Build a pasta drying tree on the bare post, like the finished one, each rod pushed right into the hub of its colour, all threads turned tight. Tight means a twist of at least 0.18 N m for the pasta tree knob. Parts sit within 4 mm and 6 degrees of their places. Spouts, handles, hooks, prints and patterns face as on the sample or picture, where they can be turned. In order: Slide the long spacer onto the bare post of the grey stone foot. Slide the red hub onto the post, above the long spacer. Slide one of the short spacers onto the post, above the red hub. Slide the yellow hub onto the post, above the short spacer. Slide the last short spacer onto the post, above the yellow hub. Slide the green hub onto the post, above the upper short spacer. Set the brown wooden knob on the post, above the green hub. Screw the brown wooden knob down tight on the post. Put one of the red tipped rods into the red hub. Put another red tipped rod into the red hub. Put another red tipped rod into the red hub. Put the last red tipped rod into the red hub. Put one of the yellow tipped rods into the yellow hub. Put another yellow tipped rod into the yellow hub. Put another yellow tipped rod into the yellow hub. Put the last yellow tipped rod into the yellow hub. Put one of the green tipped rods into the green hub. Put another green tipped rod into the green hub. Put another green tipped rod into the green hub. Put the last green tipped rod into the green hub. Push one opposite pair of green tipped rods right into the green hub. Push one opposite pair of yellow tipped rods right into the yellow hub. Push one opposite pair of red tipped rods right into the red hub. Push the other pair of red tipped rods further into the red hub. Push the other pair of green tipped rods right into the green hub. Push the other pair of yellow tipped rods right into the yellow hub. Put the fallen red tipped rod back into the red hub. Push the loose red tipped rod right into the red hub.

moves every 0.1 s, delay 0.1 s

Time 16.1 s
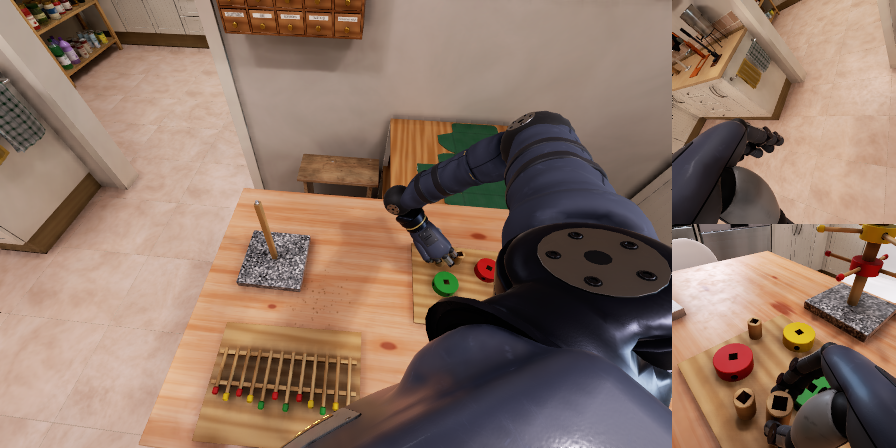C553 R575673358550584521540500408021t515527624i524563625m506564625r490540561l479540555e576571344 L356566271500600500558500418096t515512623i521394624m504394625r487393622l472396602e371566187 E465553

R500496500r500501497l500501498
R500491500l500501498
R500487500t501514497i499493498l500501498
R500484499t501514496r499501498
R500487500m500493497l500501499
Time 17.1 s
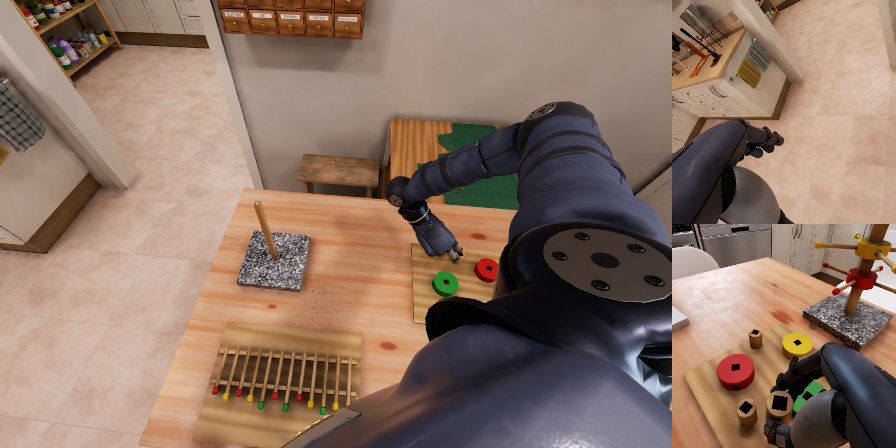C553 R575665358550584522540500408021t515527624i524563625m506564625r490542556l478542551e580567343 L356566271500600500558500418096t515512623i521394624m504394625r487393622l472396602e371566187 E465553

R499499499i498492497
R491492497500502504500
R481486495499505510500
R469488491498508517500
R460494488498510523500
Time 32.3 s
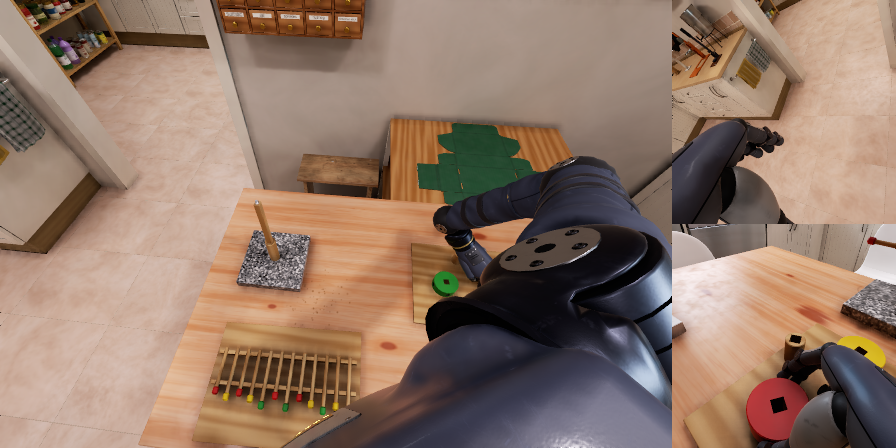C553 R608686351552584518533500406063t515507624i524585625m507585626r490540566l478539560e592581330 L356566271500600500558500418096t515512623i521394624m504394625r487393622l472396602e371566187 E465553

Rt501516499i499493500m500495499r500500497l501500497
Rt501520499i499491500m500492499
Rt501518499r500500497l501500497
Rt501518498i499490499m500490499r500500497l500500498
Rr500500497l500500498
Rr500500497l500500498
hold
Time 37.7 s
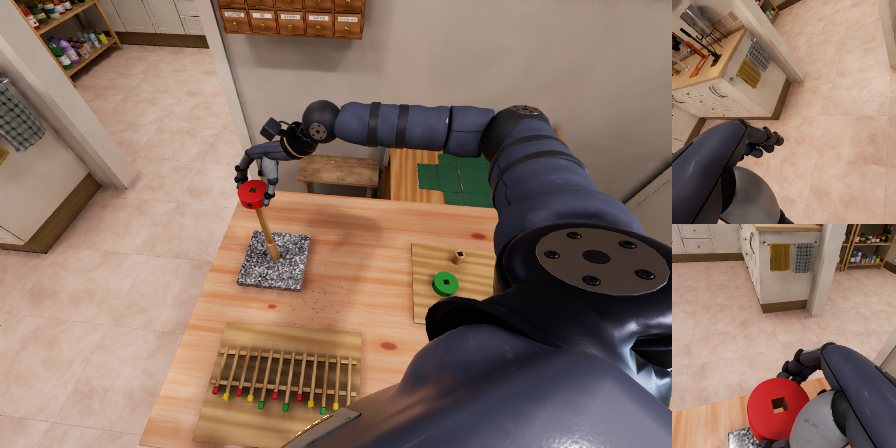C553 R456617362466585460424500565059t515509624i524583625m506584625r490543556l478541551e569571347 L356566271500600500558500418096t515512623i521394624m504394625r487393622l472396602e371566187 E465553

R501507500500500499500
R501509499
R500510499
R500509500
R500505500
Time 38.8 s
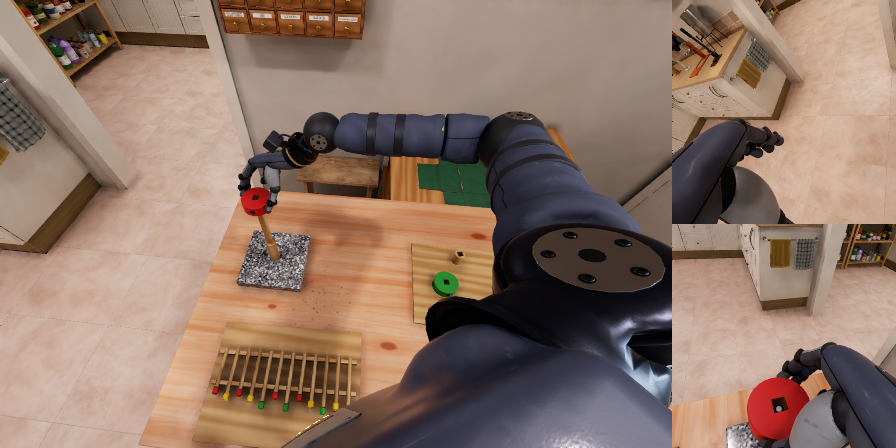C553 R456623362467586460424501565059t515509624i524584625m506584625r490543556l478541551e568573346 L356566271500600500558500418096t515512623i521394624m504394625r487393622l472396602e371566187 E465553

R501519500501500500500
R501530500
R501538500
R501542500e493515497
R501542500501500500500t500518498l500501500e492514497
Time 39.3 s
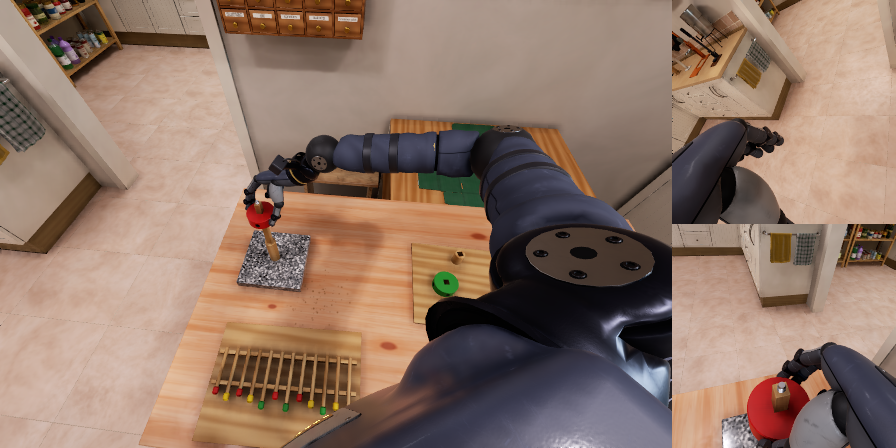C553 R456637362467586461424500565059t516510624i524584625m506584625r490543556l478541551e567578345 L356566271500600500558500418096t515512623i521394624m504394625r487393622l472396602e371566187 E465553

R501540500
R501536500
R501529500
R501522500
R501516501501499499500
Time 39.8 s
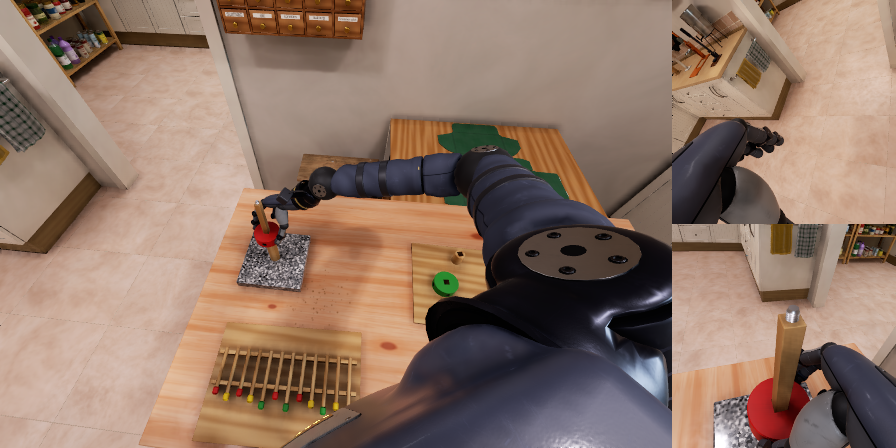C553 R456656362467586461424500565059t515510624i524584625m506584625r490543556l478542551e562586343 L356566271500600500558500418096t515512623i521394624m504394625r487393622l472396602e371566187 E465553

R501510501
R501506500
R501503500
hold
hold
Rt499509499i499495500m500495499
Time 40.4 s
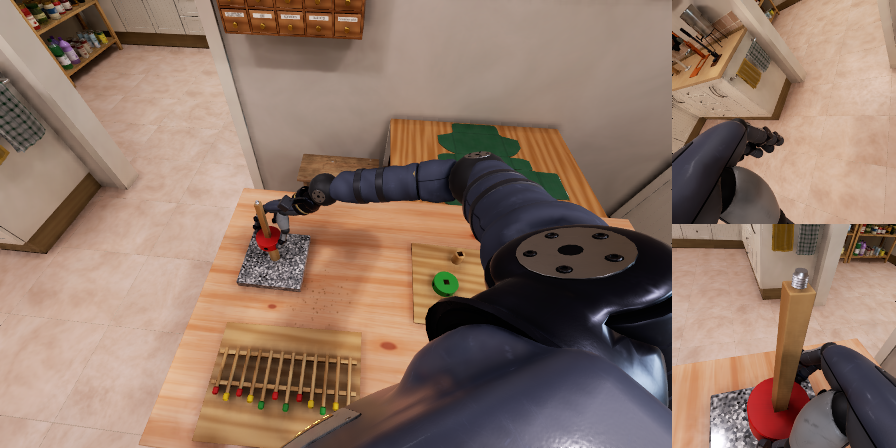C553 R456660362468587462423500564060t515509624i524584625m506584625r490543556l478542551e561589342 L356566271500600500558500418096t515512623i521394624m504394625r487393622l472396602e371566187 E465553

R502500501t500499500i500499500m500499500
Rt500499500i500502500m500501500
R502499502t500497500i500503500m500503500
R503497503t500497500i500503500m500504500
R505493505t500492500i500507500m500508500r500499502l500499501
R510488509500497500500i500507500m500506500r501497503l501498505
R517484513500493500500i499504500r500499505l500499503
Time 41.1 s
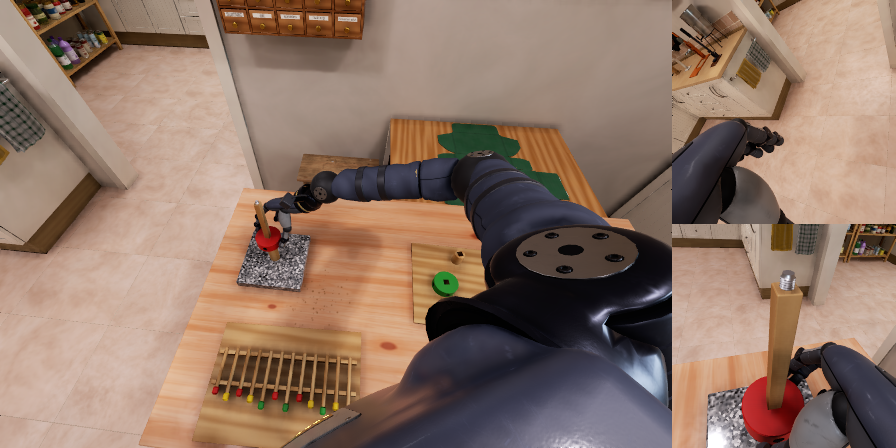C553 R458659364468587462423500564070t516505624i524589625m507590626r490543556l478542551e562588342 L356566271500600500558500418096t515512623i521394624m504394625r487393622l472396602e371566187 E465553

R525485515499488500500t499499500r500499503l501498505
R531489513499484500500r500500502l500500503
R538494511499480499500r500501504
R543499508499476499500r500500504l500500502
R546505504498474499500r500500503
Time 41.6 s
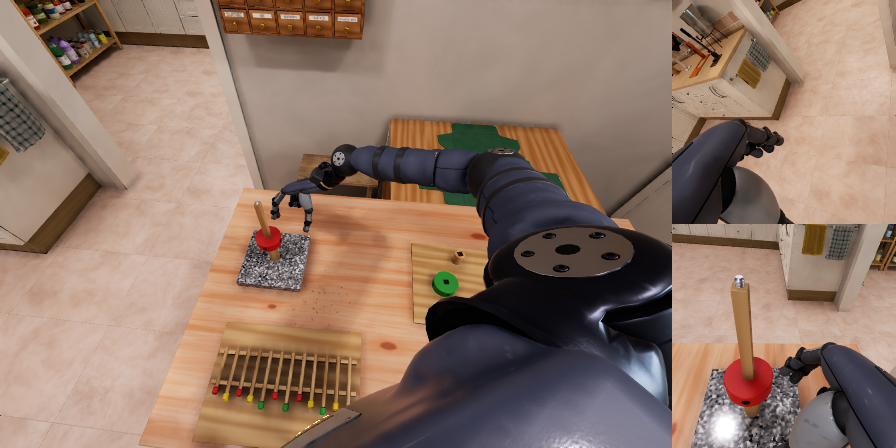C553 R470653370477587455412501547078t515500624i523594625m507594626r490541561l478540557e567587341 L356566271500600500558500418096t515512623i521394624m504394625r487393622l472396602e371566187 E465553

R548509500498474499500e496500502
R549511498498473499500r500499501l501500501e492499504
R550513497498473498500
R550515494498473498500r500499501
R552515493498473498500r500500501l500499501
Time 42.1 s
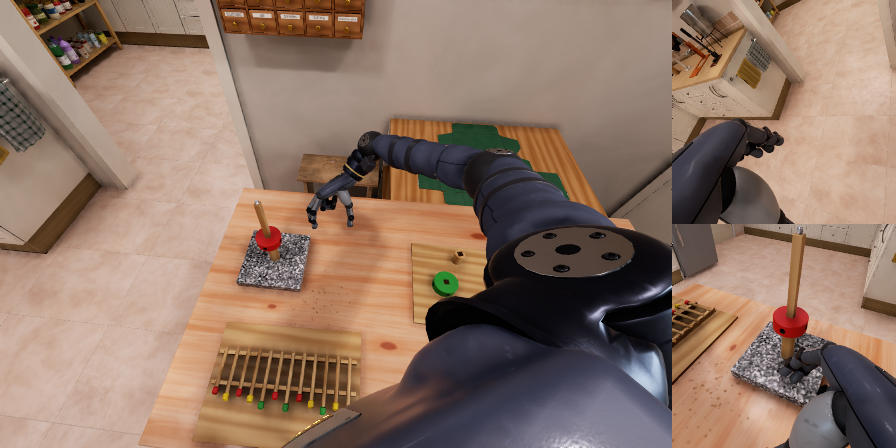C553 R498656371502585447400503500078t515500624i523594625m507594626r490540565l478540559e565587342 L356566271500600500558500418096t515512623i521394624m504394625r487393622l472396602e371566187 E465553

R553515493498473499500
R554515493498472499500
R556514492499473499500
R556513492499473500500
R558512492499474500500
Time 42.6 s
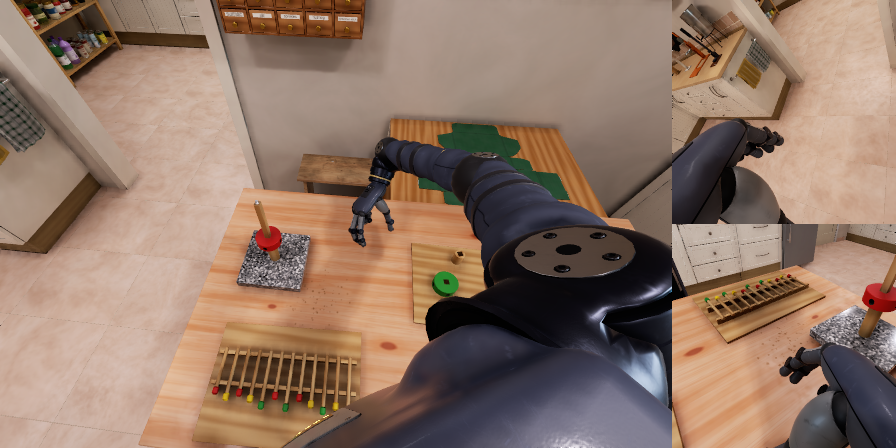C553 R531665366531583454415503448078t515500624i523594625m507594626r490540566l478539560e562589342 L356566271500600500558500418096t515512623i521394624m504394625r487393622l472396602e371566187 E465553

R558511492500474500500e514496498
R558510493500474500500e518493497
R557508493500474501500
R557507493500474501500
R556505494500475501500
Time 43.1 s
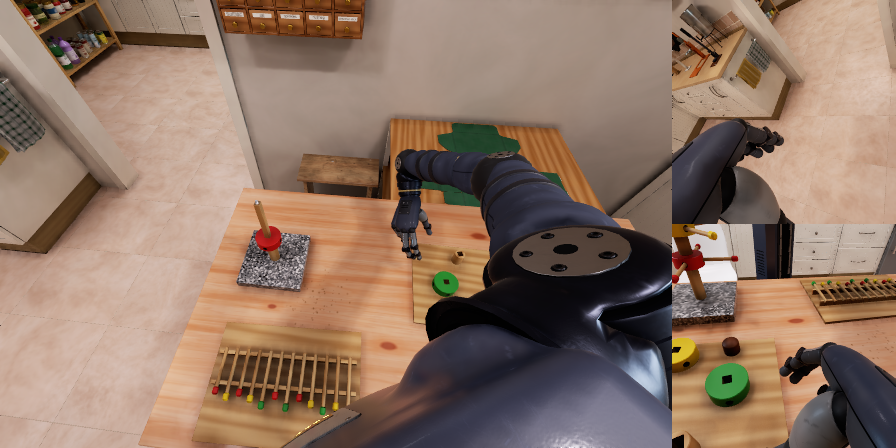C553 R563670363548583473450501414078t515500624i523594625m507594626r490540566l478539560e571587340 L356566271500600500558500418096t515512623i521394624m504394625r487393622l472396602e371566187 E465553

R550504495500476500500
R541504496500479500500
R526504498500487500500
R513504499500495500500
R504503500
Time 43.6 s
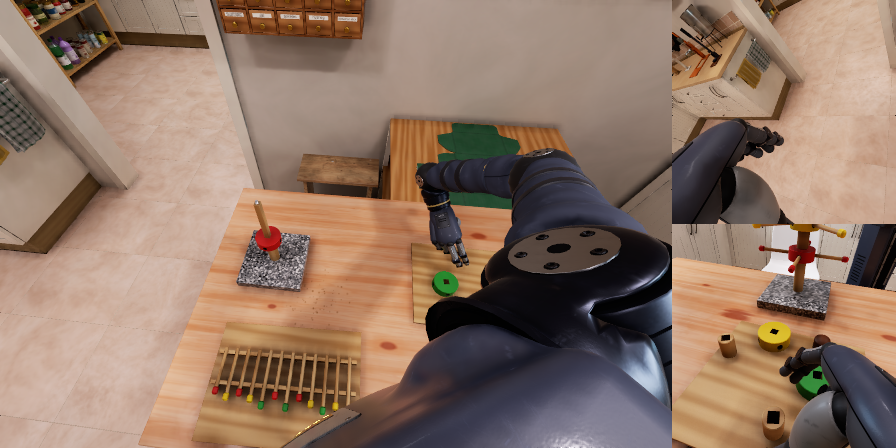C553 R588673361554584493487501401078t515500624i523594625m507594626r490540566l478539560e582583336 L356566271500600500558500418096t515512623i521394624m504394625r487393622l472396602e371566187 E465553

hold
hold
hold
R499503499t500509500i500491500m500492500
R499508499t500512500i500488500m500488500
R499512499t500512500i500488500m500488500
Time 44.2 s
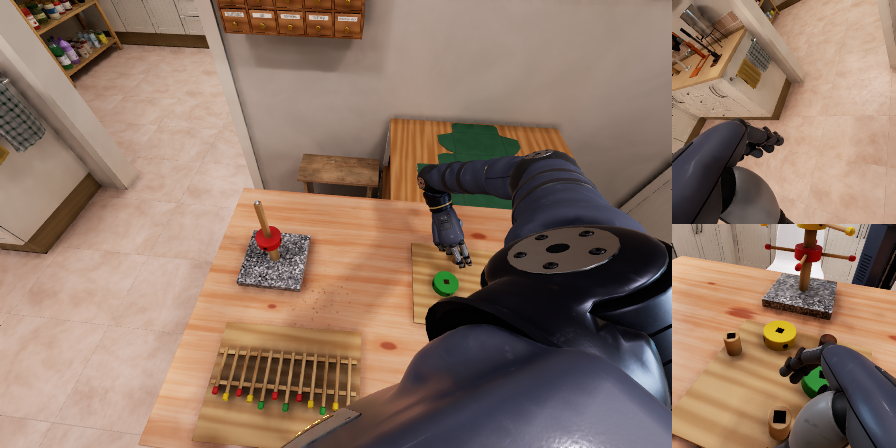C553 R589674361554584494488500401075t515502624i523591625m507592626r490540566l478539560e582583336 L356566271500600500558500418096t515512623i521394624m504394625r487393622l472396602e371566187 E465553

R499514499t500511500i500489500m500488500
R499515500t500503500i500498500m500498499l501500499
R500514500t501513498i500494499m500494498r500500498l501501498
R500511500t500503500i500497500m500497500r500500499l501500500
R500507500t500502500i500498500m500498500
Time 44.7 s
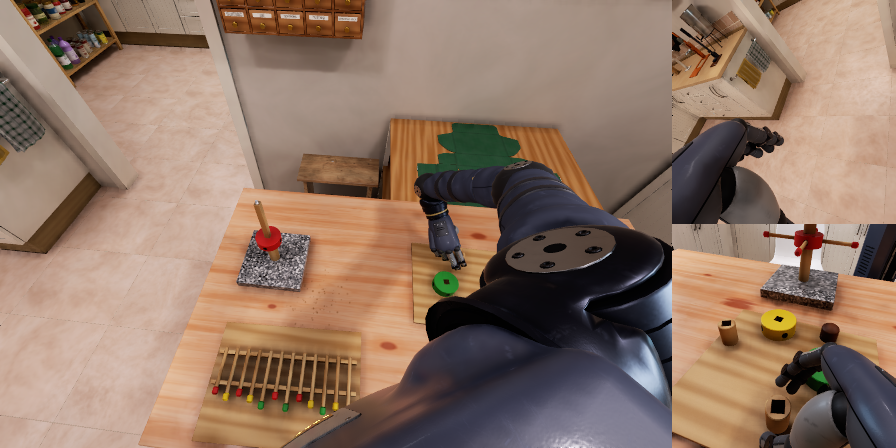C553 R588682361554584494488500401045t515517624i523578625m507578625r490540566l479539559e577589336 L356566271500600500558500418096t515512623i521394624m504394625r487393622l472396602e371566187 E465553

Rt501511498i500493499m500493499r500500499l500500499
Rt500499500i501500500m500500501r500500501l500500501
Rm500501501
Ri500503501l500500501
Rt500502501i500496501m500495500
